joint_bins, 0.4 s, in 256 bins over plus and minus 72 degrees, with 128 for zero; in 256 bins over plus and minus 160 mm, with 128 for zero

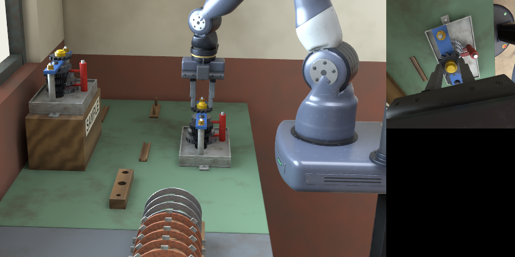R joints 26 25 112 0 42 65, 363 -149 132, 1 -1 -100, -100 1 -1, 36. Torso joints 575. Camera 368 1437 669, 1 -93 -36, -100 -2 2

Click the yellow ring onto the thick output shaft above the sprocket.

129 117 126 128 141 127 82 128
